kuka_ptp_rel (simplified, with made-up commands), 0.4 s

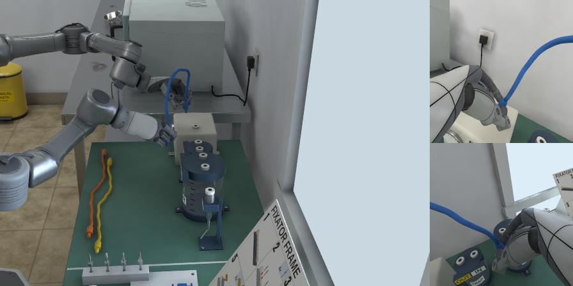R joints 71 31 -70 101 19 -71 136, 749 73 215, 39 62 -68, 87 -48 6, 2, tips 18 39 122, 19 65 123, 7 49 67, -11 47 60. L joints 57 69 -49 102 -151 61 -54, 768 311 208, 67 -40 -63, -59 -80 -11, 2, tips 18 -39 122, 19 -65 123, 7 -49 67, -11 -46 60. Torso joints 669. Base. Camera 990 -1242 919, -7 88 -48, 99 10 4

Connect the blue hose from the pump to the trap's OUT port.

R: PTP_REL {A1 -1.50, A2 -8.17, A3 2.37, A4 -11.73, A5 -4.50, A6 5.18, A7 7.09}
R: GRIP(0.0)
L: PTP_REL {A1 -1.46, A2 -4.96, A3 1.93, A4 -6.68, A5 -0.83, A6 0.45, A7 7.37}
L: GRIP(0.0)
L: SET_thumb({thumb_x -0.3, thumb_y 1.2, thumb_z 0.6})
L: SET_index({index_x -0.6, index_y -0.8, index_z 1.2})
